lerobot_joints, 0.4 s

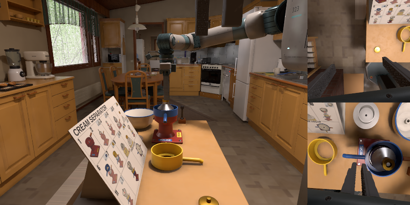R joints 75 50 -83 110 -100 89 -108, 558 -274 242, -1 1 -100, -22 -98 0, 13. L joints 105 54 -84 107 -76 105 -125, 553 320 494, 0 0 -100, 0 -100 0, 128. Torso joints 813. Base. Camera 674 667 449, -6 -97 -24, -100 6 -1
{"right_j1.pos": 75.2, "right_j2.pos": 50.4, "right_j3.pos": -83.3, "right_j4.pos": 110.3, "right_j5.pos": -99.7, "right_j6.pos": 88.8, "right_j7.pos": -107.9, "right_grip.pos": 10, "left_j1.pos": 104.5, "left_j2.pos": 54.1, "left_j3.pos": -83.5, "left_j4.pos": 106.9, "left_j5.pos": -76.3, "left_j6.pos": 104.8, "left_j7.pos": -124.9, "left_grip.pos": 100, "t1.pos": 812.9, "forward.pos": 0.0, "left.pos": 0.0, "turn_left.pos": 0.0}

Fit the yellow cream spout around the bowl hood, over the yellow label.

{"right_j1.pos": 69.7, "right_j2.pos": 39.3, "right_j3.pos": -84.8, "right_j4.pos": 110.6, "right_j5.pos": -107.1, "right_j6.pos": 88.0, "right_j7.pos": -78.5, "right_grip.pos": 25, "left_j1.pos": 104.6, "left_j2.pos": 54.1, "left_j3.pos": -83.5, "left_j4.pos": 107.0, "left_j5.pos": -76.2, "left_j6.pos": 104.8, "left_j7.pos": -124.8, "left_grip.pos": 100, "t1.pos": 812.9, "forward.pos": 0.2, "left.pos": 0.0, "turn_left.pos": 0.0}
